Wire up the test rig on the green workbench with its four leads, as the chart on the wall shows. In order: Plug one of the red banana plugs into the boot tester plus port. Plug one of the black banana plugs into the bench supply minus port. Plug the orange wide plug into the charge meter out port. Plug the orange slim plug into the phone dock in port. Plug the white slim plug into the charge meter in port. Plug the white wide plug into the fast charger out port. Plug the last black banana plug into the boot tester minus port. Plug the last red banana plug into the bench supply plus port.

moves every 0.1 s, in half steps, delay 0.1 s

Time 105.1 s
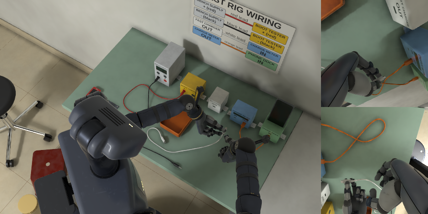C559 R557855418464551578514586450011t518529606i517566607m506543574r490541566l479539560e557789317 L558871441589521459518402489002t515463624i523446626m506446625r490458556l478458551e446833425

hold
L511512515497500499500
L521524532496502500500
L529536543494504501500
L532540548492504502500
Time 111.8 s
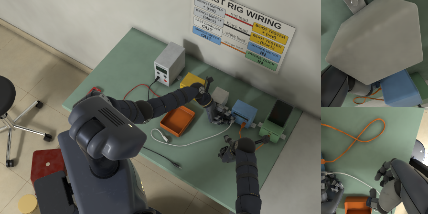C559 R557855418464551578514586450011t518529606i517566607m506543574r490541566l479539560e557789317 L571882462589513456515401501000t513462624i523448626m505446625r490457556l478458551e472822436

L500496500t500501500i501500500m499500500
Lt499502500i502499500m499498500
Lt499503499i500498499m499497499
Lt499504500i500496500m499496500
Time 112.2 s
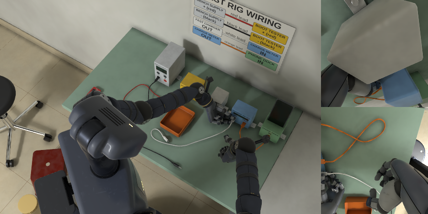C559 R557855418464551578514586450011t518529606i517566607m506543574r490541566l479539560e557789317 L571882462589513456515401500004t513464624i523445626m505445626r490457556l478458551e471822436

Lt501506500i500492499m500493500r500502504l501502502
Lt502505501i500493499m501493500r500501504l501502503
Lt503504501i501494499m502493500r500502507l501502506
Lt503502501i501499500m502493500l500501505
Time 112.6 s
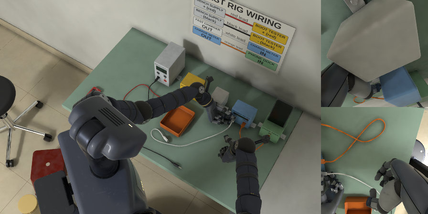C559 R557855418464551578514586450011t518529606i517566607m506543574r490541566l479539560e557789317 L571881461589513456514401500015t513470624i523438625m505441625r490459559l479460553e472822436

Li500502500r500500504
L498506504m502494500r500500502l500500502
L498504504t501499499m502494501r500500502l500500502
Lm502494501
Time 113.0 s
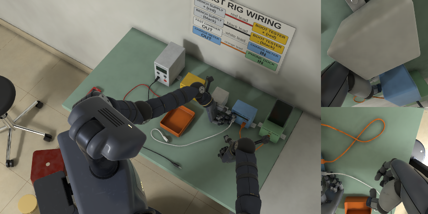C559 R557855418464551578514586450011t518529606i517566607m506543574r490541566l479539560e557789317 L571881461589513456515401501018t516472625i523438625m506439624r490459564l478461558e472822436

L494504506t501498499m502494501
L478500510t500499500m501494501r500500501
L460492514502502503500t500499500l501500500
L452470498506502510500
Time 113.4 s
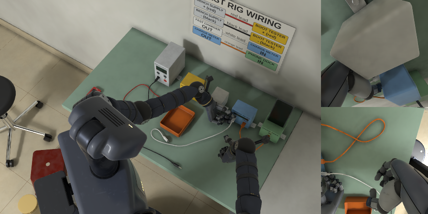C559 R557855418464551578514586450011t518529606i517566607m506543574r490541566l479539560e557789317 L570880462589513456515401500017t516470624i523438625m508436625r490460566l478461560e470823436

L456444472512502516500t499498500m499501500
L458432455516504521500t499510500i500489500m499493500
L459432452520508523500m499494500
L464446461520516523500e466494522
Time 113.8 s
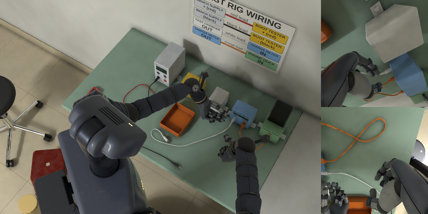C559 R557855418464551578514586450011t518529606i517566607m506543574r490541566l479539560e557789317 L560871458586527457526404492020t516470624i523436625m507433625r490460566l479461560e456827436

L470466476521522520500
L476482491522528518500
L479490496521532516500
L483496498520532514500
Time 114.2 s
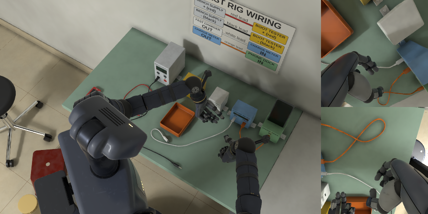C559 R557855418464551578514586450011t518529606i517566607m506543574r490541566l479539560e557789317 L553863452574547451538412472037t515479624i523427625m506427625r490460566l479461560e451825441

L484500500518532515500
L485502502517532513500
L487506505519532512500
L489508504520532511500
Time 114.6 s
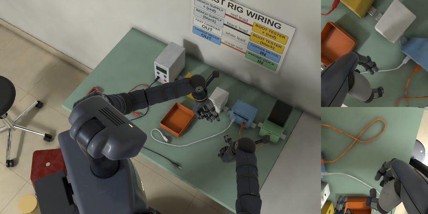C559 R557855418464551578514586450011t518529606i517566607m506543574r490541566l479539560e557789317 L548863452556561443537421451037t515479624i523427625m506427625r490460566l479461560e453822446

L486508504520532511500
L486508504519534510500
L488508503518534508500
L488506503520532507500
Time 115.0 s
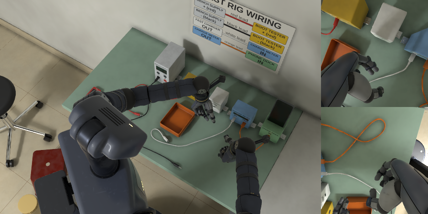C559 R557855418464551578514586450011t518529606i517566607m506543574r490541566l479539560e557789317 L545866453536573442529432432037t515479624i523427625m506427625r490460566l479461560e455819450

L486508504519532505500
L485508502521532504500
L485508502522534501500
L485508502522534501500
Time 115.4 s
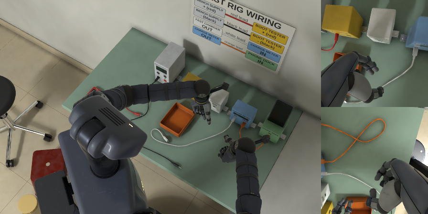C559 R557855418464551578514586450011t518529606i517566607m506543574r490541566l479539560e557789317 L541868454519583447513444418037t515479624i523427625m506427625r490460566l479461560e454817452

L485508502521532500500
L485508502521532497500
L486510499521532497500e477488516
L484508500520532495500
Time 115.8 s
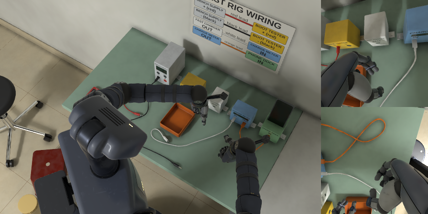C559 R557855418464551578514586450011t518529606i517566607m506543574r490541566l479539560e557789317 L538870455508590458491458410037t515479624i523427625m506427625r490460566l479461560e450815455

L484508500519532493500
L482510501519532493500
L482510501521532492500
L482508501521532492500
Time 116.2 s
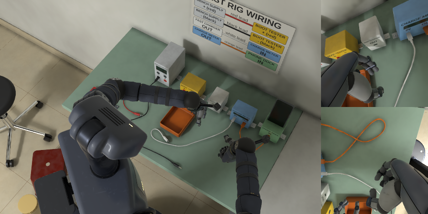C559 R557855418464551578514586450011t518529606i517566607m506543574r490541566l479539560e557789317 L534872455502596471468473409037t515479624i523427625m506427625r490460566l479461560e444813458

L484508500521532492500
L484508500521532492500
L481510499518532492500
L482510501517528493500
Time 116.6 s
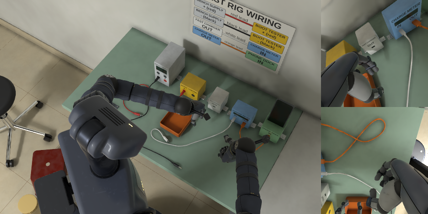C559 R557855418464551578514586450011t518529606i517566607m506543574r490541566l479539560e557789317 L530874456503599486446489417037t515479624i523427625m506427625r490460566l479461560e437810460

L487506501513522495500
L494504501510514497500
L498502501
L499502498500502500500
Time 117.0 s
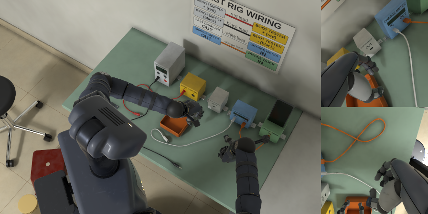C559 R557855418464551578514586450011t518529606i517566607m506543574r490541566l479539560e557789317 L528876457505600495432500427037t515479624i523427625m506427625r490460566l479461560e432808461

hold
hold
L497522499
L494542501
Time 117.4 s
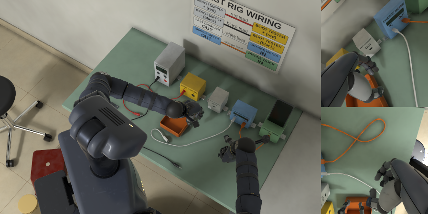C559 R557855418464551578514586450011t518529606i517566607m506543574r490541566l479539560e557789317 L528876457505600495431500427037t515479624i523427625m506427625r490460566l479461560e432808462

L488546507
L483536514500498500500
L480520521500488500500e491498501
L479506528500480500500
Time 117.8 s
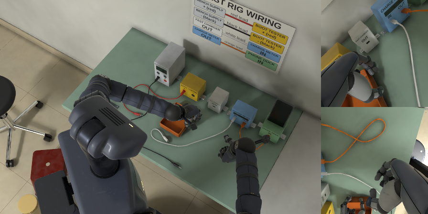C559 R557855418464551578514586450011t518529606i517566607m506543574r490541566l479539560e557789317 L525884458505600495432500427037t515479624i523427625m506427625r490460566l479461560e431810459

L479500531500474500500
L477500532500474500500
L477500527500476500500
L479498524502478499500
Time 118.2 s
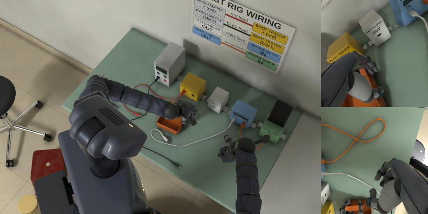C559 R557855418464551578514586450011t518529606i517566607m506543574r490541566l479539560e557789317 L521885464506600496445499416037t515479624i523427625m506427625r490460566l479461560e429810459

L483498519502482499500
L486498515500486500500
L493482508500492500500
L499462498t500496500i500503500m500505500
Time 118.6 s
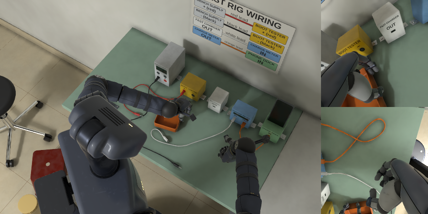C559 R557855418464551578514586450011t518529606i517566607m506543574r490541566l479539560e557789317 L517885469507600497457500410037t515479624i523427625m506427625r490460566l479461560e427810459

L491450480501506497500t500495500i500504500
L475452464501514495500i500504500m500505500e465462523
L450470450502522492500t500496500i500504500m500503500
L434488439503528489500t500495499m500504499
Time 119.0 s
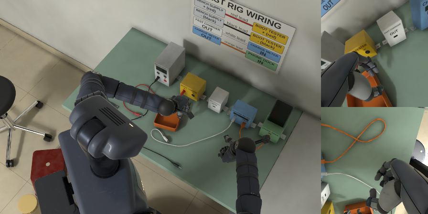C559 R557855418464551578514586450011t518529606i517566607m506543574r490541566l479539560e557789317 L514876465509600497454502411028t515475624i523431625m506432625r490460566l479461560e422805462

L426498432504530486500t501480494i499509498m499510496r500500497l500500498
L426498432504528486500t500498500i500501500m500502500r500501500l500499500
L430500434502528487500t501489497i500507498m500506498r500500498l500500499
L434500439503528489500t499510503i501497501m500495502r500500502l500500501e462454506
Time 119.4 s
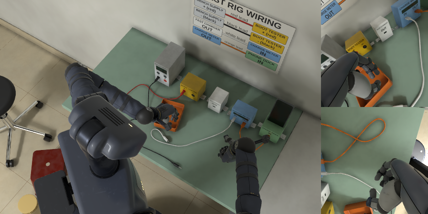C559 R557855418464551578514586450011t518529606i517566607m506543574r490541566l479539560e557789317 L500874452517598498437509423008t516462621i523438624m506439623r490460565l479461558e409795464

L446500450502522492500
L464500465500514493500
L481500483500508496500
L494500494
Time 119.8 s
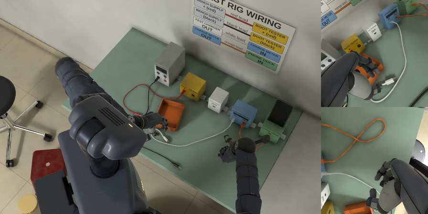C559 R557855418464551578514586450011t518529606i517566607m506543574r490541566l479539560e557789317 L489874441524597496427515434021t515471624i524435625m506435625r490460566l479461559e402787464

hold
hold
L513518499t500497500i500503500m500502500
L525538499500502500500t501495500i500501500r500500499
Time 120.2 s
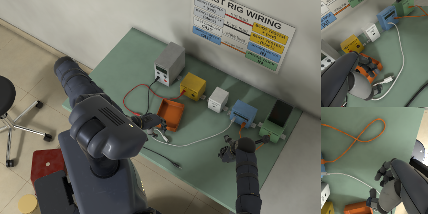C559 R557855418464551578514586450011t518529606i517566607m506543574r490541566l479539560e557789317 L488874440524597496426516435022t515472624i524435625m506435625r490460566l479461559e402787464

L528550500500504500500t500498500i500502500
L522550499t500495499i500502499m500502499
L513544499t500501500i500499500m501500500
L504534500t500495499i499502500m500502500l500500499
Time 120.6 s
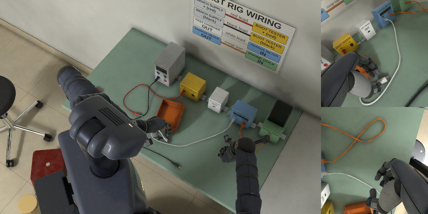C559 R557855418464551578514586450011t518529606i517566607m506543574r490541566l479539560e557789317 L493883440524597495424516436016t515468624i524437625m506437625r490460566l479461559e403797459

L497518499t501490497i499504499m500505498r500500497l501500497
Lt501486495i499507498m499507497
L500500500t500505502i501499501m500498501r500500501l500500501
Lt499506502i501497501m500498502
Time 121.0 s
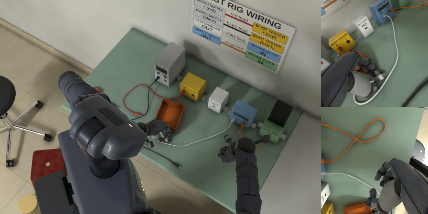C559 R557855418464551578514586450011t518529606i517566607m506543574r490541566l479539560e557789317 L493888440524597495424516436005t516460622i523440624m506441623r490460563l479461557e404800457

Lt500499500i500501500m500501500r500500501l500500501
Lt501487496i499506498m500507498r500500497l501500497
Lt502485495i499508498m500508497l501499497
Lt501489496r500500497
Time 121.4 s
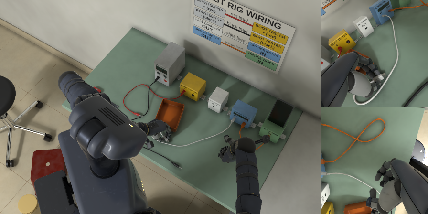C559 R557855418464551578514586450011t518529606i517566607m506543574r490541566l479539560e557789317 L494888440524597495424516436005t515461623i523440625m506441624r490460564l479461558e404800457

Li499506498r500500497l500500498
Li499506498l500500498
Lt501489496m500506497r500500497l500500498
Lr500499497l500499498
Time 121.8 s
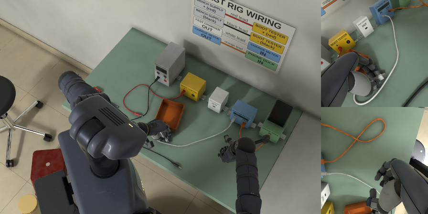C559 R557855418464551578514586450011t518529606i517566607m506543574r490541566l479539560e557789317 L494888440524597495424516436003t516460622i523441624m506442624r490460560l479460555e404800457

hold
hold
L501486497498498501500i499506498m499506498r500499498l500499498
L502470496497494502500
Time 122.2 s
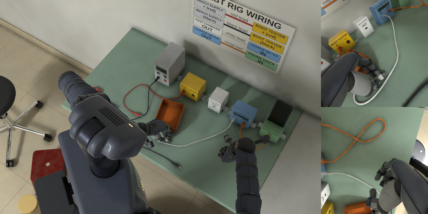C559 R557855418464551578514586450011t518529606i517566607m506543574r490541566l479539560e557789317 L494888440524597495424516436003t516460622i524441624m507442624r490459558l478459553e404800457

L510452494492486509500e513480523
L517442493487478514500r499498499e523484524
L522446494483474514500
L524458498477472513500
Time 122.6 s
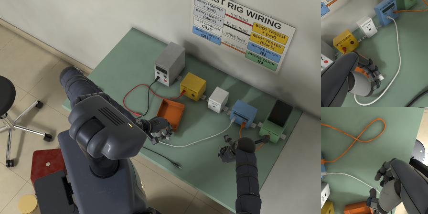C559 R557855418464551578514586450011t518529606i517566607m506543574r490541566l479539560e557789317 L495879439519598492431508428003t516460623i523441624m506442624r490458556l478458551e406797461

L526470501475472512500
L528476505475472510500
L529482506474470508500
L528484509474470508500
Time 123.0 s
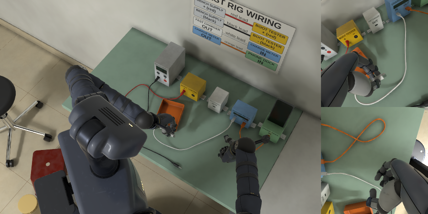C559 R557855418464551578514586450011t518529606i517566607m506543574r490541566l479539560e557789317 L501872439514597478447489416003t516460623i523441624m506442624r490457556l478458551e411798462

L528486509474472508500
L527488507474472508500
L526488508474472508500
L527488510476472507500
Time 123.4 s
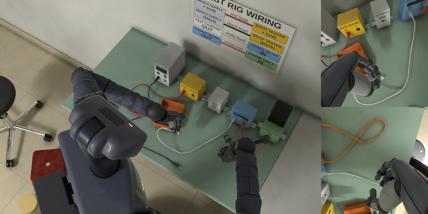C559 R557855418464551578514586450011t518529606i517566607m506543574r490541566l479539560e557789317 L507869440515592463467469411003t516460623i523441624m506442624r490457556l478458551e416801462

L528490512476470507500
L527492510475470505500
L525492511473472502500e517508502
L526494513472472500500e514506501
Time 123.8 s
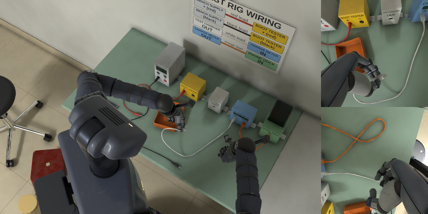C559 R557855418464551578514586450011t518529606i517566607m506543574r490541566l479539560e557789317 L513866441521584451489452413003t516460623i523441624m506442624r490457556l478458551e421805461

L525496516474470499500
L524498514476470498500
L522500515475472496500
L522500515475472493500
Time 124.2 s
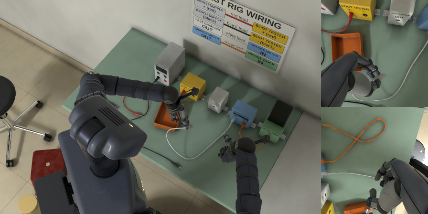C559 R557855418464551578514586450011t518529606i517566607m506543574r490541566l479539560e557789317 L518865444533573441506436424003t516460623i523441624m506442624r490457556l478458551e423807461

L522502518476470491500
L520504519476470491500
L520506519477470488500
L519508517479472487500
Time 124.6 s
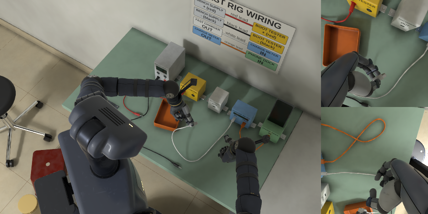C559 R557855418464551578514586450011t518529606i517566607m506543574r490541566l479539560e557789317 L524865447550560437517422440003t516460623i523441624m506442624r490457556l478458551e423810458

L517510518478472485500
L518512520479470484500
L518512520479470484500
L518512520479470484500
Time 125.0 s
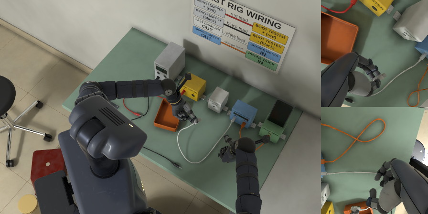C559 R557855418464551578514586450011t518529606i517566607m506543574r490541566l479539560e557789317 L529866452569543442519412457003t516460623i523441624m506442624r490457556l478458551e422814454

L518512520481470483500
L519512517481472483500
L519512517481472483500
L519510517481472483500
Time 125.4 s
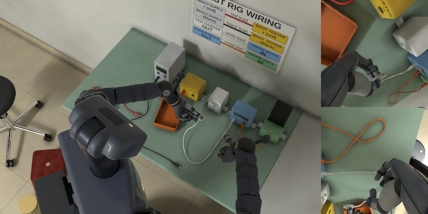C559 R557855418464551578514586450011t518529606i517566607m506543574r490541566l479539560e557789317 L533868456584526453515404475003t516460623i523441624m506442624r490457556l478458551e421819447

L515510514483476487500
L510508510488482491500
L505504504
L501500502499498498500
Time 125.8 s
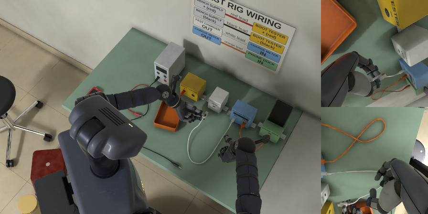C559 R557855418464551578514586450011t518529606i517566607m506543574r490541566l479539560e557789317 L537870460593512466509401489003t516460623i523441624m506442624r490457556l478458551e422823442

hold
hold
L512500516500502500500
L524502537499504503500
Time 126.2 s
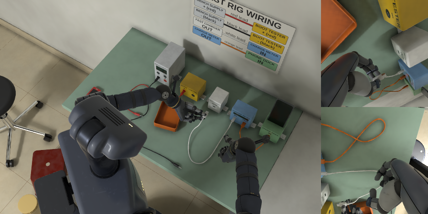C559 R557855418464551578514586450011t518529606i517566607m506543574r490541566l479539560e557789317 L537870460594511467508401490003t516460623i523441624m506442624r490457556l478458551e422823441

L532506551499506505500
L534510552499506505500
L525520539499504503500
L513528518
